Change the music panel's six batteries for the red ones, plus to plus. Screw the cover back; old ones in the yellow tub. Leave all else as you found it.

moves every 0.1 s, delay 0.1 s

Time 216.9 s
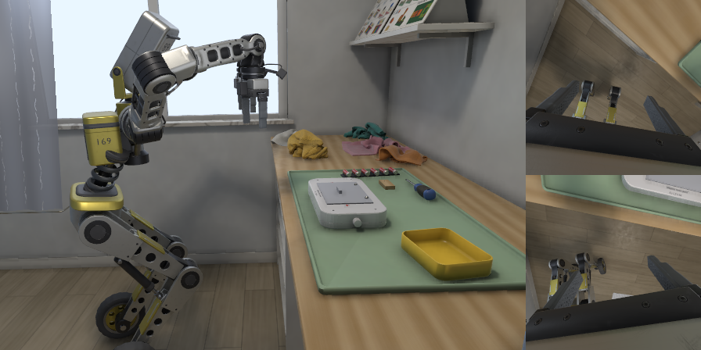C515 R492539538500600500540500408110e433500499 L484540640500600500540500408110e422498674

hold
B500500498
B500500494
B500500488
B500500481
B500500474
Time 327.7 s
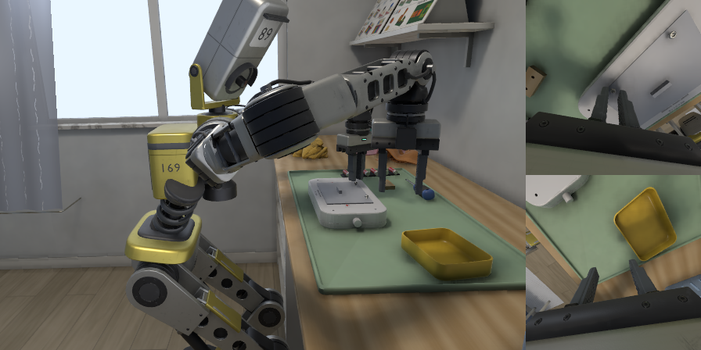C515 R559555425499600500596501473052e502516384 L562577517500600500413499451017e540533585

L500506500
hold
hold
L500499500501500500483
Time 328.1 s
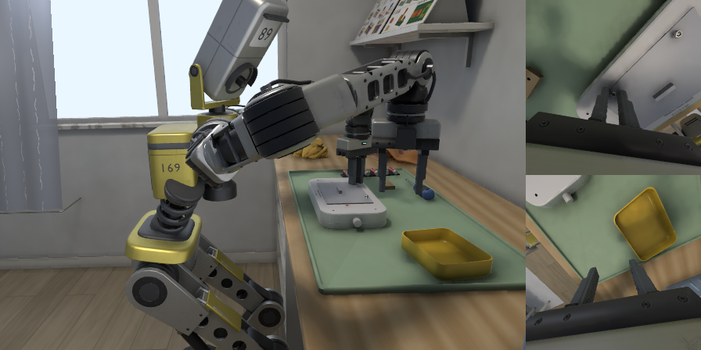C515 R559555425499600500596501473052e502516384 L562579517500600500413499451017e540535585

hold
hold
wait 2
L500499500
L500497500
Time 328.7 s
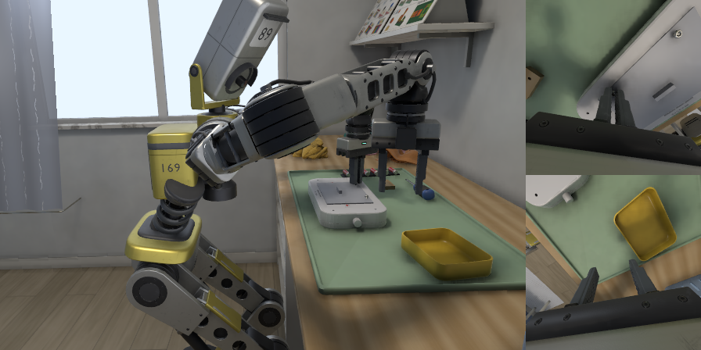C515 R559555425499600500596501473052e502516384 L562579517499600500413500451008e540535585

L500495500
L500494500
L501493499
L501493497
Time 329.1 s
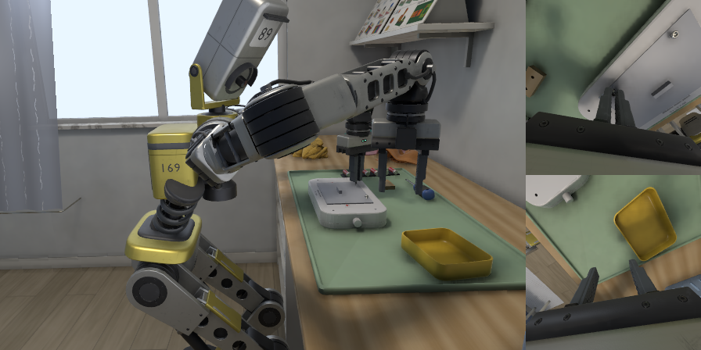C515 R559555425499600500596501473052e502516384 L562577517500600500413500451008e540534585

hold
hold
hold
L507494505
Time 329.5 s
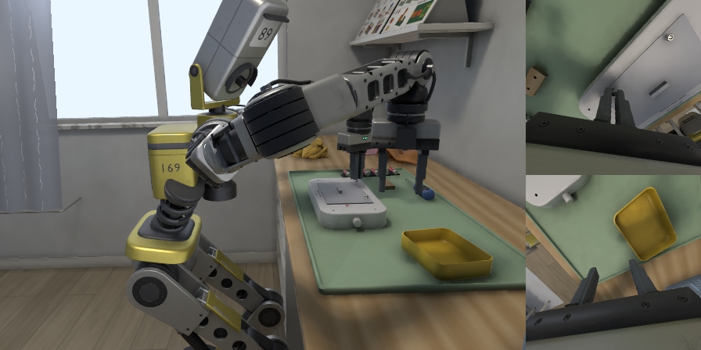C515 R559555425499600500596501473052e502516384 L562576516499600500413500451008e541533584

L515489511
L527492520
L538498528e496499510
L544500533e496499509
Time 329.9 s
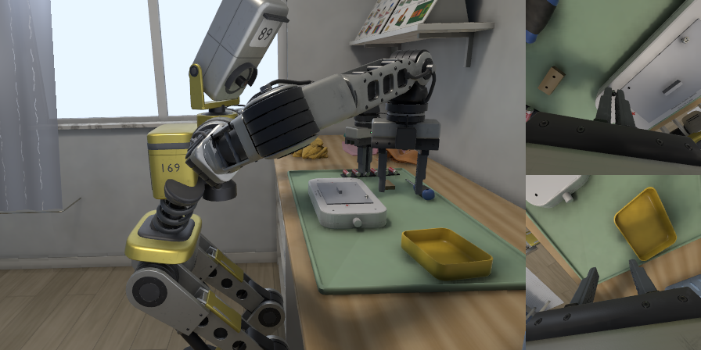C515 R559555425499600500596501473052e502516384 L571573523499600500413500451008e540532586

L545500534500500499500e498500505
L544502534e500501501
L540505531e501501498
L527514519
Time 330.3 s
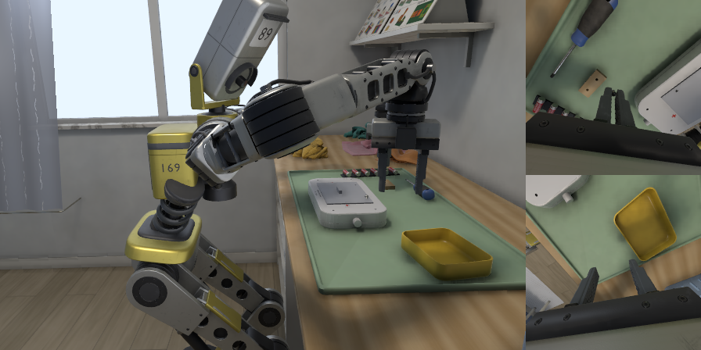C515 R559555425499600500596501473052e502516384 L590573538499600500413499450008e539532588

L512524508
L504526502
L501522501
L500512499
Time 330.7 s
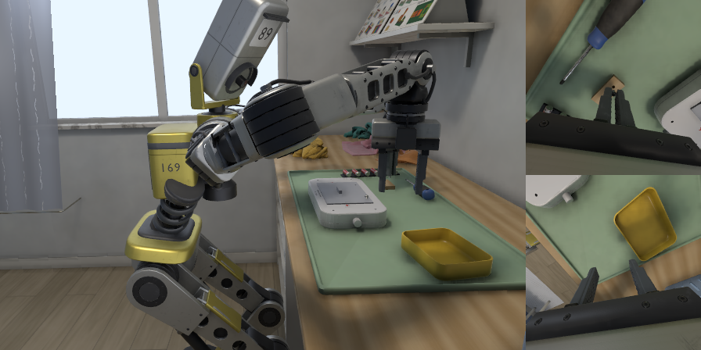C515 R559555425499600500596501473052e502516383 L595582542500600500413500451008e539536587

L499504499
hold
L500500500
hold
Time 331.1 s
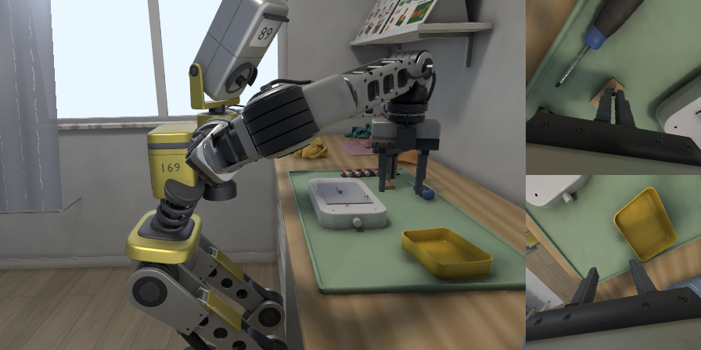C515 R559555425499600500596501473052e502516383 L595584542500600500413500451008e539537588

hold
hold
L499503501
L499505502
L499506502
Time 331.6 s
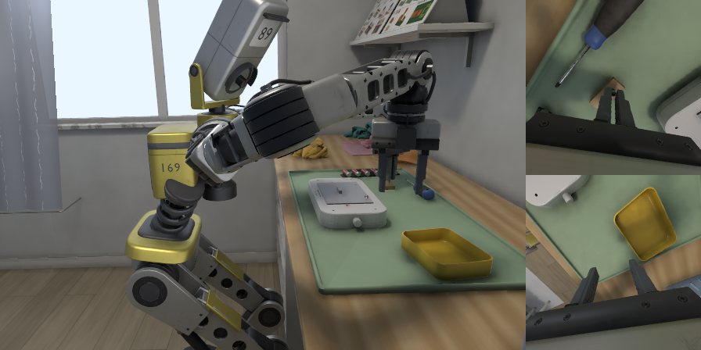C515 R559555425499600500596501473052e502516383 L594585542500600500413500451008e539538588

L499505501
L500505500
L500505500
hold
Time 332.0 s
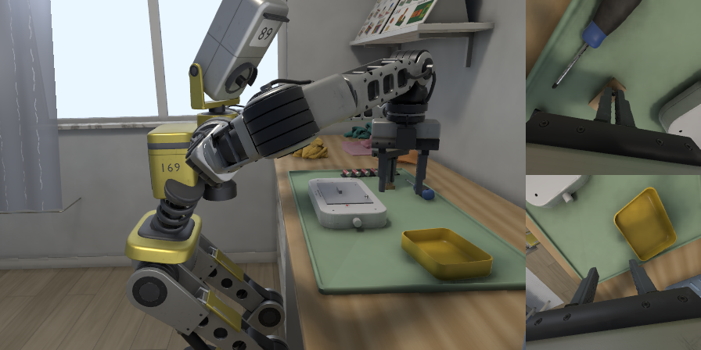C515 R559555425499600500596501473052e502516383 L594587543500600500413500451008e539539589

hold
hold
L500501500
L500502500500500500510
L500502500500500500509
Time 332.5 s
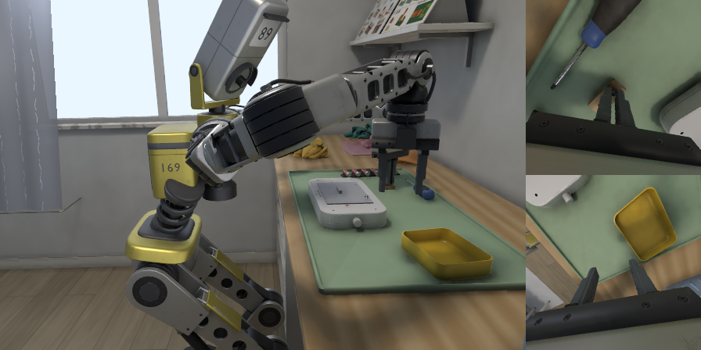C515 R559555425499600500596501473052e502516383 L594588543500600500413500451018e539539589

hold
hold
L500498500
L500487500
L499474499
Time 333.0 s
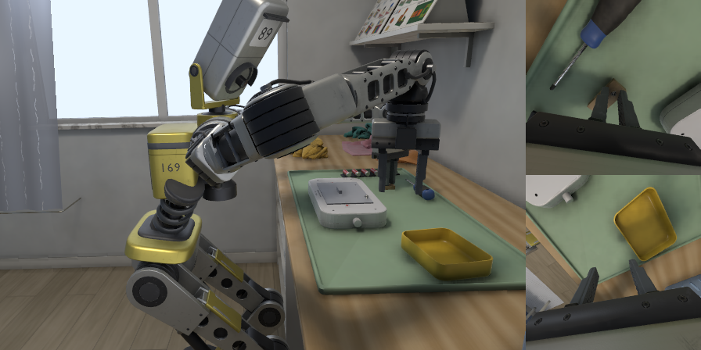C515 R559555425499600500596501473052e502516383 L594588543500600500413500451017e539539589

L495463492
L490460483e501478491
L480472466
L470487452
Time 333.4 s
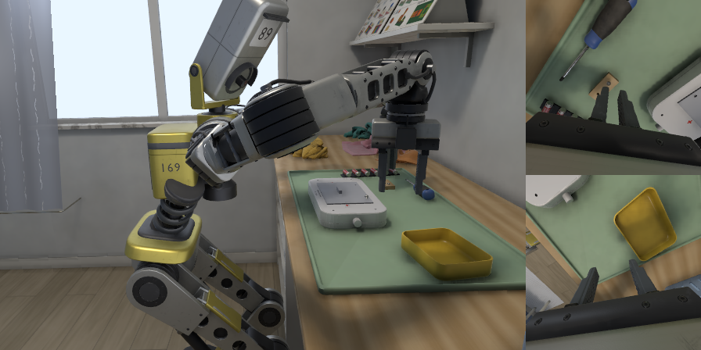C515 R559555425499600500596501473052e502516383 L592574539500600500413500451017e539533587

L465495444
L464496444e507494471
L464496444e506493467
L465496444e505494463
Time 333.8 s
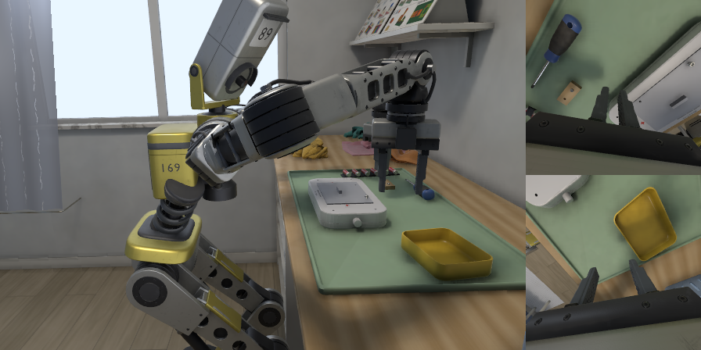C515 R559555425499600500596501473052e502516384 L579570516500600501413500451017e542530577

L466497445e503495461
L469500450e501496462
L479510466
L489518483
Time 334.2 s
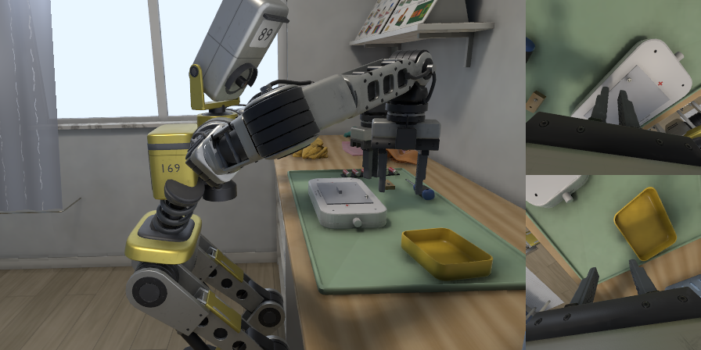C515 R559555425499600500596501473052e502516384 L565569492500600501413501451017e544527560

L496514494
hold
hold
L501500501
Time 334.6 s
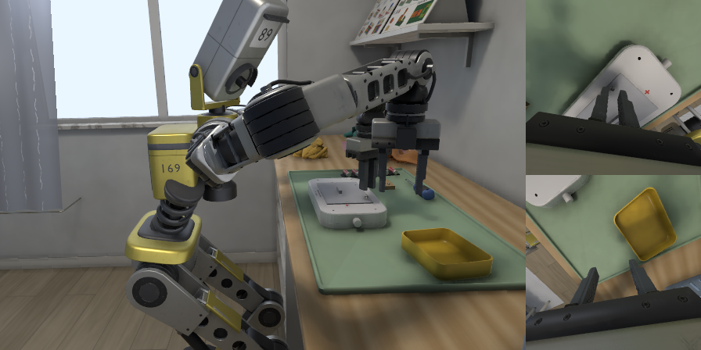C515 R559555425499600500596501473052e502516384 L562574487500600500413500451017e545530557

hold
hold
L500507501
L500513502
L500513501
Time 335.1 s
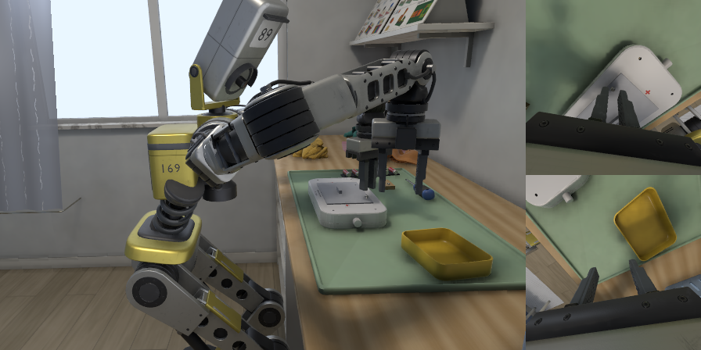C515 R559555425499600500596501473052e502516384 L562575488500600500413500451017e545530557

L500509500
L500506500
hold
hold
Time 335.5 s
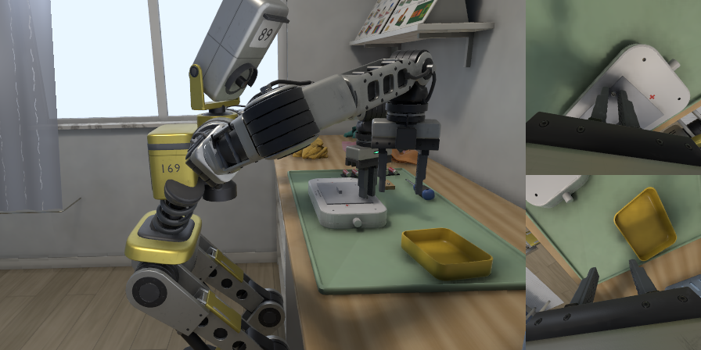C515 R559555425499600500596501473052e502516384 L562579488500600500413500451017e545533558

L499499500500500500483
hold
hold
hold
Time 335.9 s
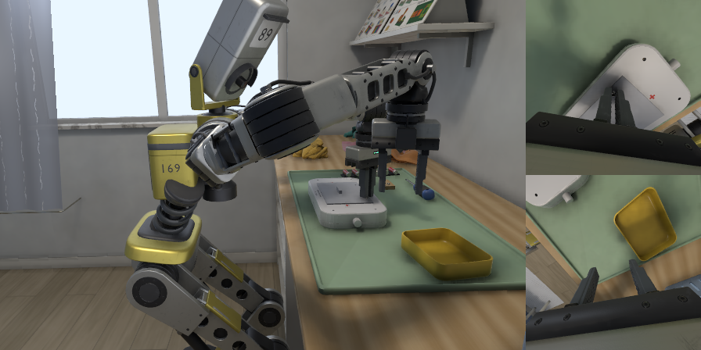C515 R559555425499600500596501473052e502516384 L562579488500600500413500451008e545533558

hold
L501499500
L501497500
L500495500
L500494500
L500493498
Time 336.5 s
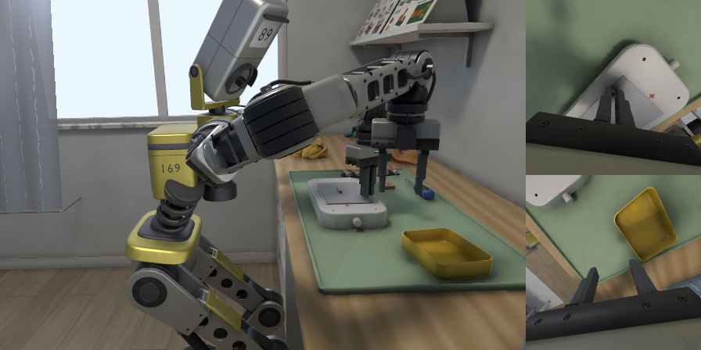C515 R559555425499600500596501473052e502516384 L562578488500600500413500451008e545532558

L501493497
hold
hold
L500500500
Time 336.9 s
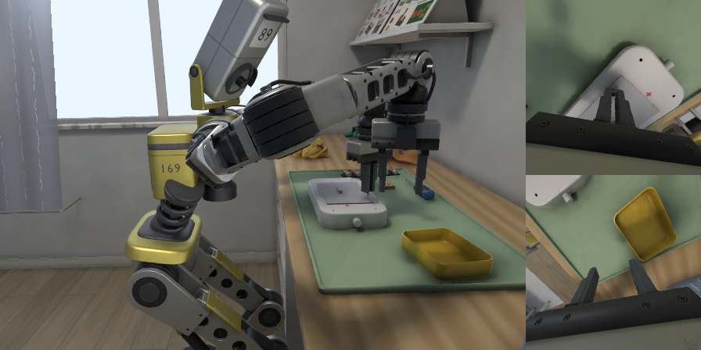C515 R559555425499600500596501473052e502516384 L562576487500600500413500451008e545531557

hold
L501499501
L504494508
L509490518
L517493532
L524497544e498499536
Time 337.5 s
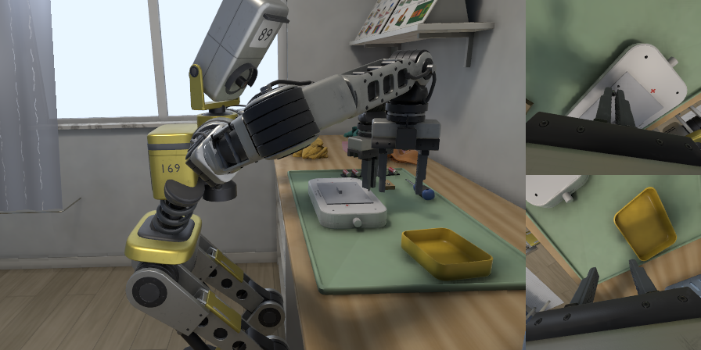C515 R559555425499600500596501473052e502516384 L564573491500600500413500450008e545530560

L528500551e496500539
L529500552e494503538
L529501553e493503534
L529500553
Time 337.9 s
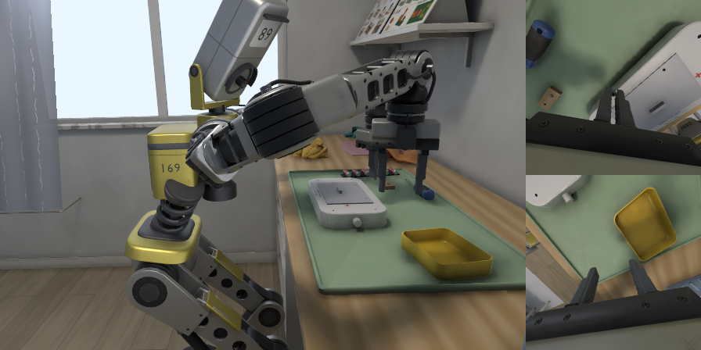C515 R559555425499600500596501473052e502516384 L575573512500600500413500451008e543531576

L529500553
L530500553
L529501552
L526503548
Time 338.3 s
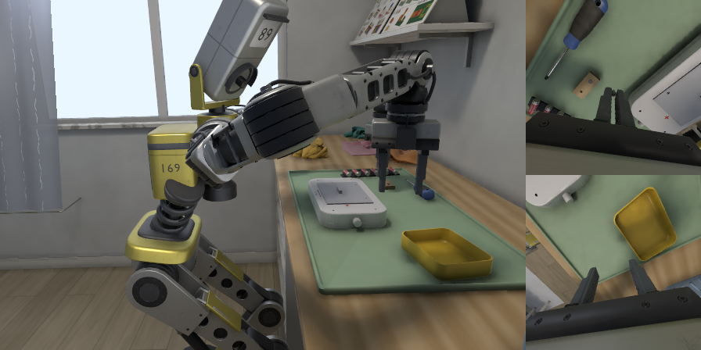C515 R559555425499600500596501473052e502516384 L587573536500600500413500451008e539532588

L517513533
L509524516e496507508
Re499498500 L504527505
L501522501
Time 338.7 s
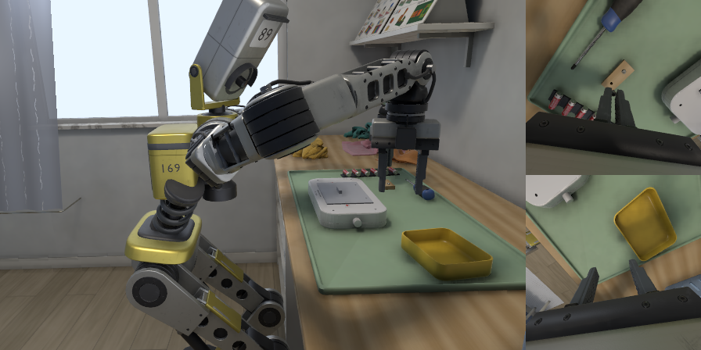C515 R559555425499600500596501473052e502516384 L594578551500600500413500451008e537535593

L500513500
hold
hold
hold
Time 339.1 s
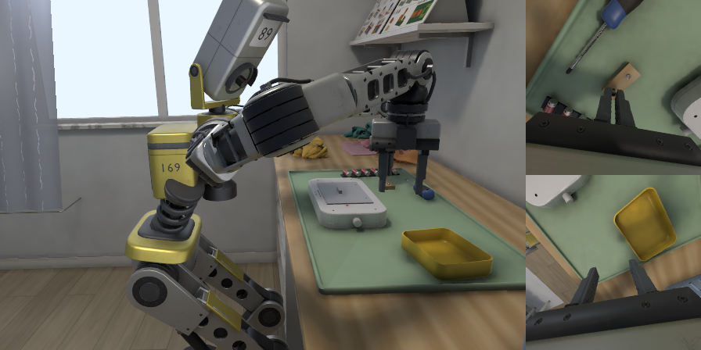C515 R559555425499600500596501473052e502515384 L595584551500600500413500451008e537537593

hold
L499503501
L498505502
L499506501
L500505500
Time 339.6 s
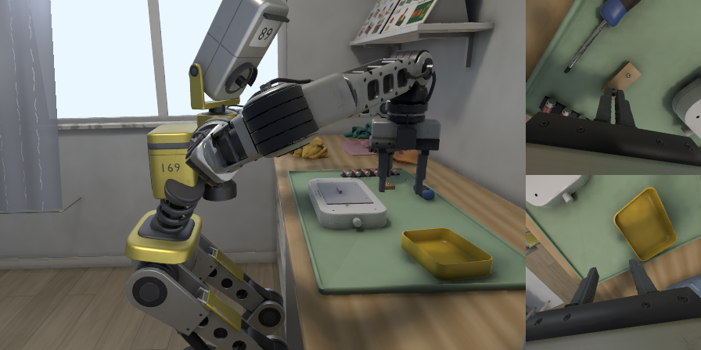C515 R559555425499600500596501473052e502515384 L594586552500600500413500451008e536537594

L500505500
L500504500
L500503500
hold
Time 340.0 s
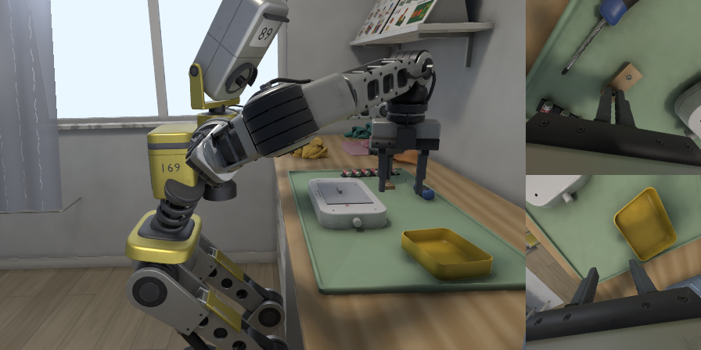C515 R559555425499600500596501473052e502515384 L594588552500600500413500451008e536538594

hold
hold
R498502513 L500501500
R497504529500500500472 L500502500499500500510
R496505546500498500500 L500502500499500500509
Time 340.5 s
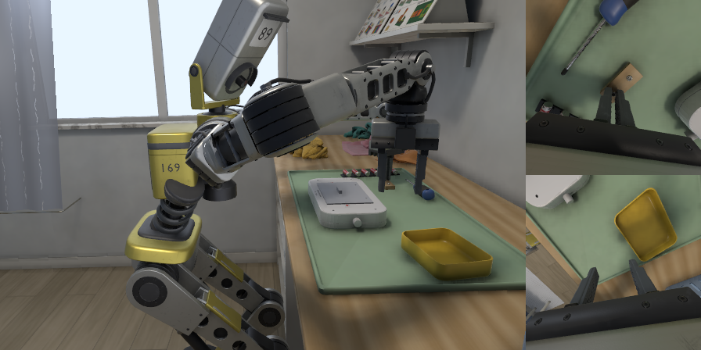C515 R559556427499600500596501473052e503515384 L594588552500600500413500451008e536539594

R494507557500496500500e522482521 L500498500
R493508563500494500500e526480527 L500487500
R493507565500493499500e528481532 L498475499499500500540
R493508566501492500500e530484537 L491464495494503500540
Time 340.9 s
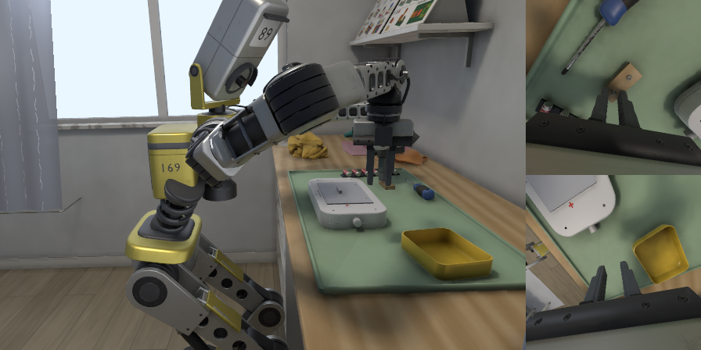C515 R555559453500600499598500479024e515506397 L594585552500600499413500451019e536537594

R492508566501491500500e531486542 L480460491488508500536
R493508566501491500500e530488547 L463471483478514498500
R493508566501492500500e528491551 L446486475469519497500
R494510564500493500500e525495552 L438494473465520495500
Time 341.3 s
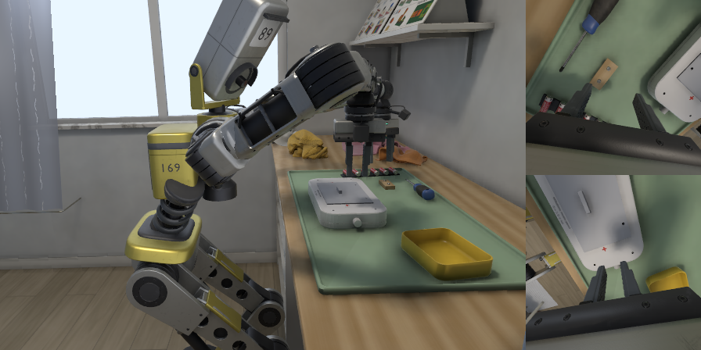C515 R551562478500600500600500491024e524502412 L585572547501598481408493462070e531535602

R494514557500494500500e520498549 L438494472465519492500
R496519537501496499500 L440498472468517491500
R498522517 L446505474473513491500
R500514505501500500500 L465514480483508494500
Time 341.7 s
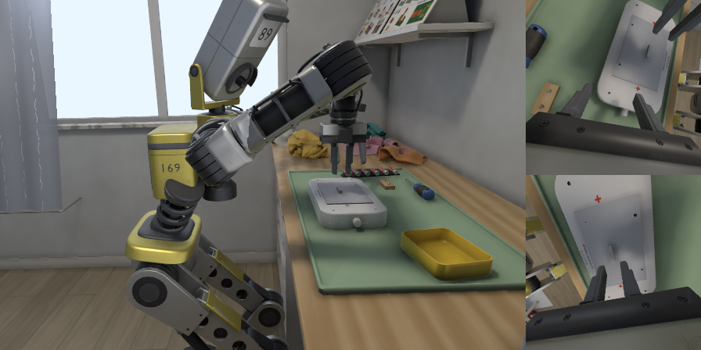C515 R548569502500600499600500499024e533502433 L557570533500574433400496495070e508548623

R501505501 L485520487
L497516493498501500500
hold
R500500500
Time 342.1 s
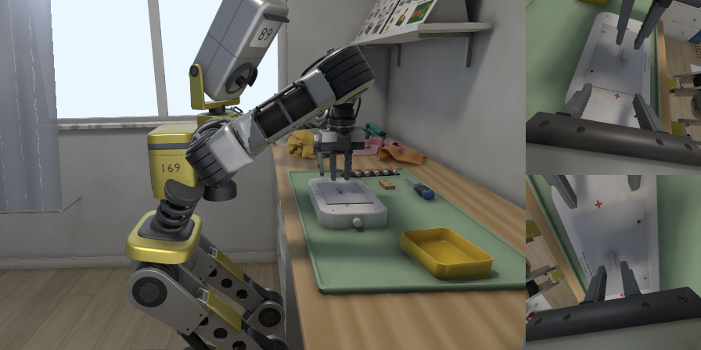C515 R548572502500600500600500499024e534503433 L550576528500567426400500500070e505551624

hold
hold
R499509500 L500505501
R499518501 L499509501
R500519501 L500510501
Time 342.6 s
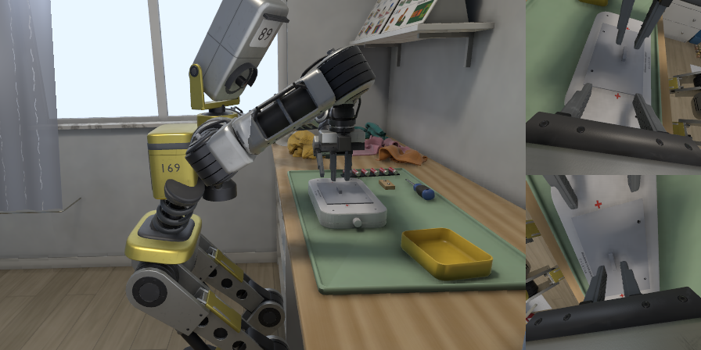C515 R548573502500600500600500499024e534503433 L550577528500567426400500500070e505551624

R500515500 L500509501
R500508500 L500508500
R500503500 L500508500
hold
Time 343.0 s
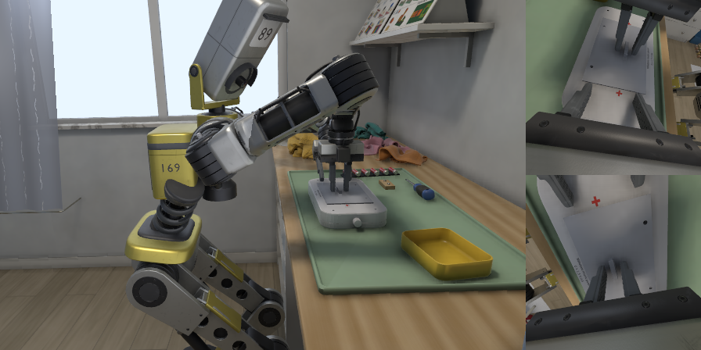C515 R548580503500600500600500499024e536506434 L550579528500566425400500500070e504552624

R500500500500500500476
R500500500 L499509501
hold
hold
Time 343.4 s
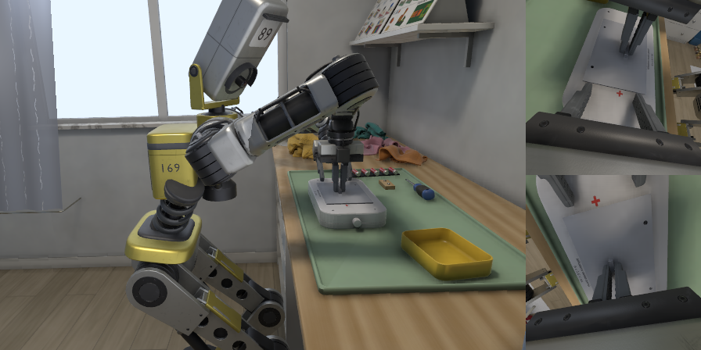C515 R548580503500600500600500499007e536506434 L551579528500565424400500500070e504553624

hold
R501497500
R501494500
R501491500e496493500
R500492500
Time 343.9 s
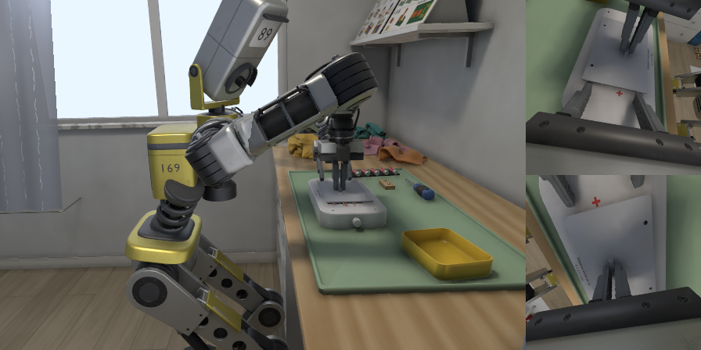C515 R548578503500600500600500499007e536506434 L550579528500565424400500500070e504553624

R500490500
R501488500
R501492500
hold
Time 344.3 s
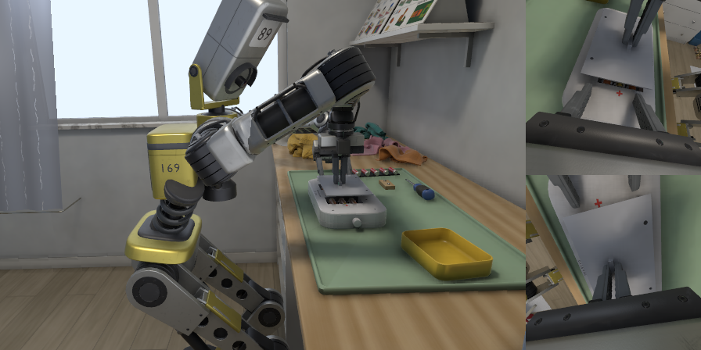C515 R548574502500600500600500499007e534503433 L550579528500565424400500500070e504553624

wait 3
R501501501
hold
hold
R501500500
hold
hold
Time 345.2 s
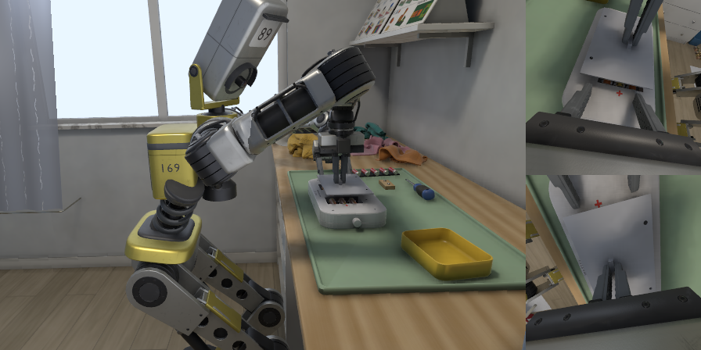C515 R548574503500600500600500499007e534503434 L550579528500565424400500500070e504553624

R510496495
R521493489
R536495482
R547499476e503510491
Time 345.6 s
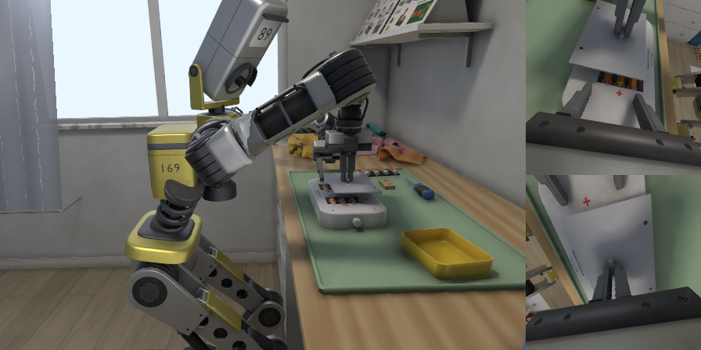C515 R554572500500600500600500499007e535504432 L550579528500565424400500500070e504553624

R552500473e504511494
R553501473e506513497
R552504473e508514501
R547509475e509515504
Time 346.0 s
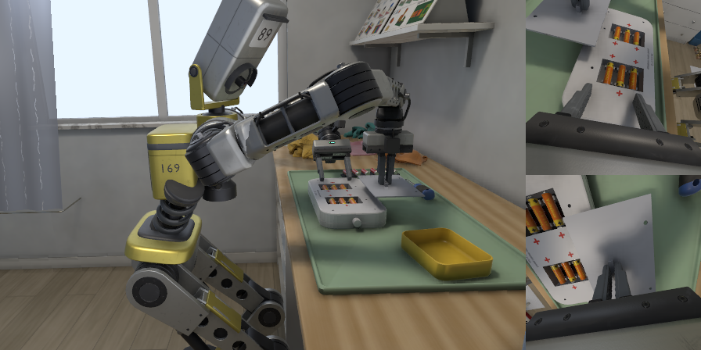C515 R577572489499600500600501499007e537509429 L550579528500565424400500500070e504553624

R531520484e508516503
R515530493e507516501
R506532498e505515499
R502528500e504512500
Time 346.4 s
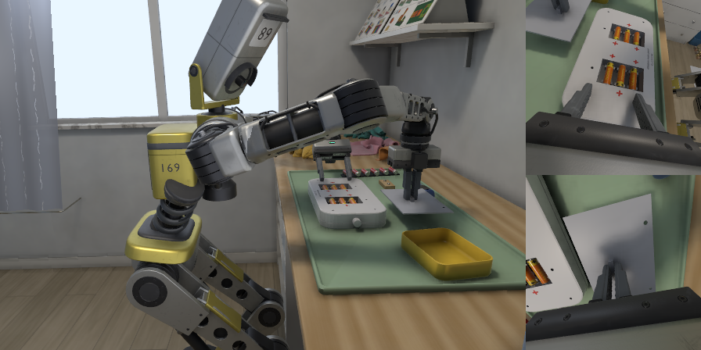C515 R588582483500600500600500499007e540516430 L550579528500565424400500500070e504552624

R500521501
R500514501
R500507500
R500502500500500500517
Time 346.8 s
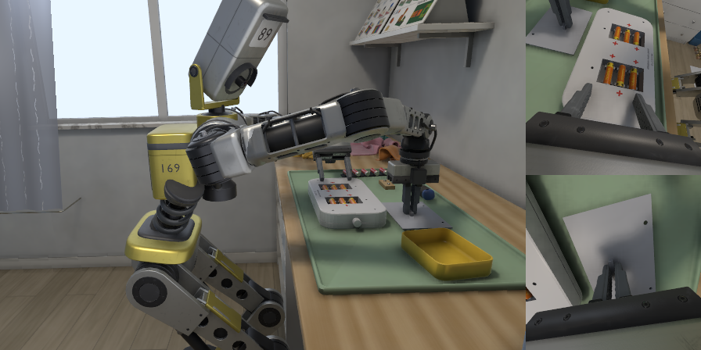C515 R588590483500600500600500499007e542521430 L550579528500565424400500500070e504553624

hold
R501501500
hold
R501499500
R501489501
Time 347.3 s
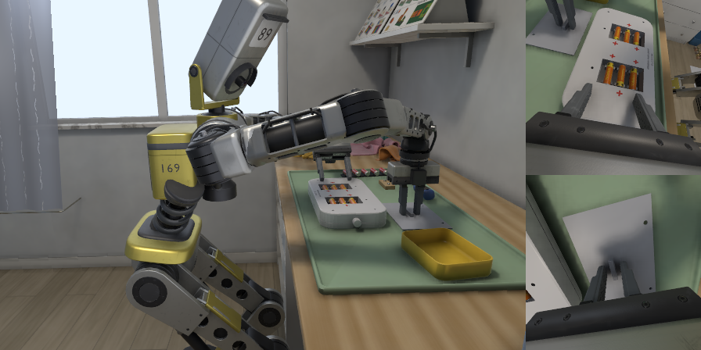C515 R588590483500600500600500499024e542521430 L550579528500565424400500500070e504553624

R500476501500500500492
R497464501
R492459501e491478498
R475468504e488477491
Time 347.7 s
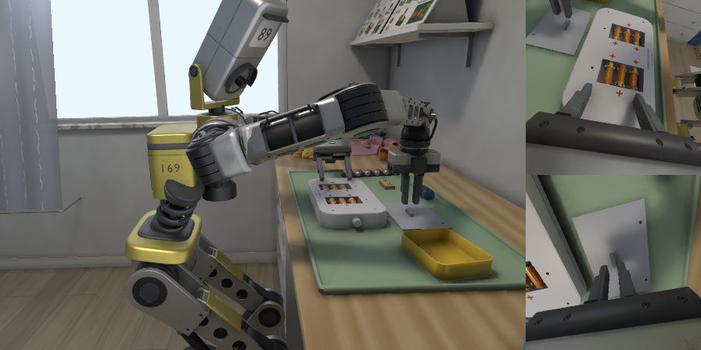C515 R587578483500600500600500499016e539514429 L551579528500565424400500500070e504553624

R457482507e485480484
R446493509e485483482
R443499510e486486484
R444502509e488488488
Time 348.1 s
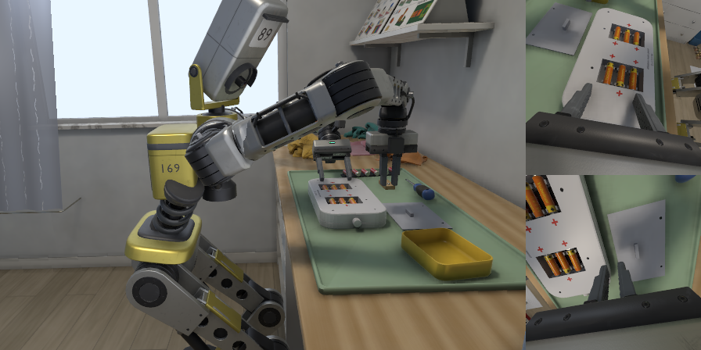C515 R571571485501600500600499499016e534508424 L550579528500565424400500500070e504553624

R449504508e490490492
R463509506e495495497
R479512504
R491509502 L500509500
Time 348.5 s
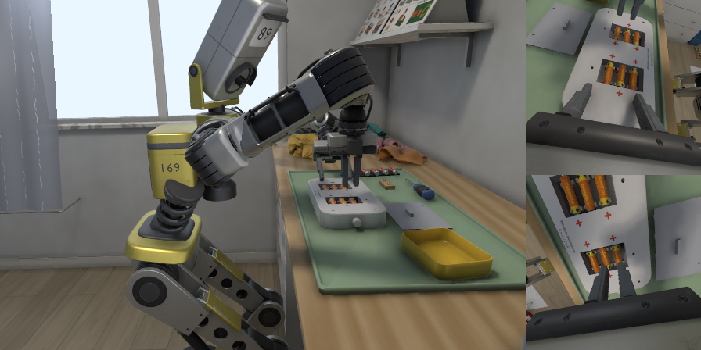C515 R550572488501600500600499499016e530504420 L550579528500565424400500500070e504553624

hold
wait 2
R501501500
hold
hold
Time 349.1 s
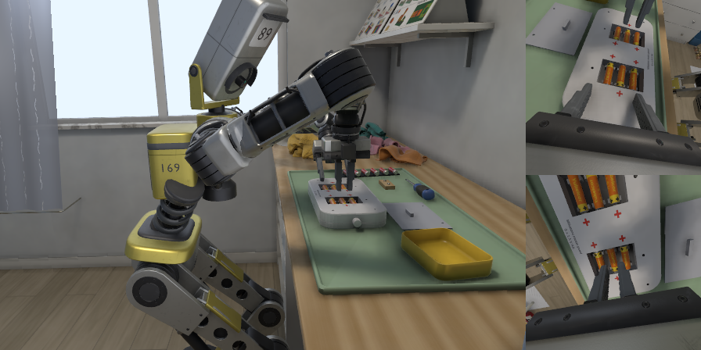C515 R548574488500600500600500499016e531504420 L551579528500565424400500500070e504553624

hold
R500509501
R500518501
R500520500
R501517500
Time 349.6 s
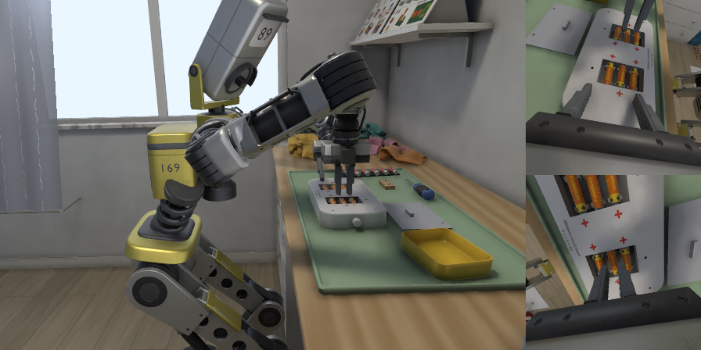C515 R547578488500600500600500499016e532506420 L551579528500565424400500500070e504553624

R501513500
R500510500
R500507500
R501503500500500501484
